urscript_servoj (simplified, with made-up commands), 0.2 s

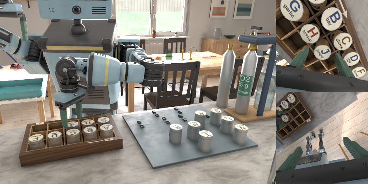R joints 155 42 -81 104 -47 115 -105, 345 -199 390, 0 0 -100, 0 -100 0, 110. L joints 112 22 -83 103 91 -97 -33, 452 53 96, 0 0 -100, 91 -41 0, 68. Torso joints 435. Base. Camera 1223 327 505, -94 -3 -35, -3 100 1
right: servoj([2.7071, 0.7334, -1.4114, 1.8181, -0.8266, 2.0044, -1.8411])
right: rq_move(0)
left: servoj([1.9633, 0.3888, -1.4488, 1.8022, 1.5807, -1.6854, -0.5822])
left: rq_move(97)
set_torso([0.435])
set_base([0.000, 0.000, 0.0000])

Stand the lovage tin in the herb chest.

right: servoj([2.7072, 0.7315, -1.4117, 1.8173, -0.8267, 2.0041, -1.8402])
left: servoj([1.9755, 0.4978, -1.4161, 1.8802, 1.6142, -1.7160, -0.6187])
set_base([0.000, 0.000, 0.0001])
